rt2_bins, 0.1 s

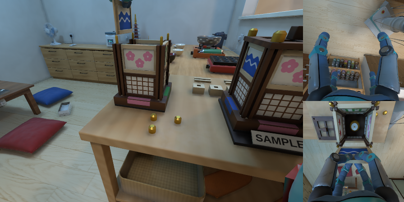R 528 -287 273, 2 -2 -100, 18 98 -2, 11, tips 0 -12 122, 12 0 122, 0 12 122, -12 0 122. L 338 407 332, 0 0 -100, 0 -100 0, 126, tips 0 73 123, 73 0 123, 0 -73 123, -73 0 123. Base. Head -41 30. Camera 146 -59 228, 66 -57 -50, -65 -76 0

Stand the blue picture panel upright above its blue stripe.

0 128 128 126 128 128 128 254 128 128 128 128 127 128 128 128 128 128 127 129 128 128 128 128 128 128 0 128 128 128 128 128 128 128 128 128 128 128 128 128 128 128 128 128
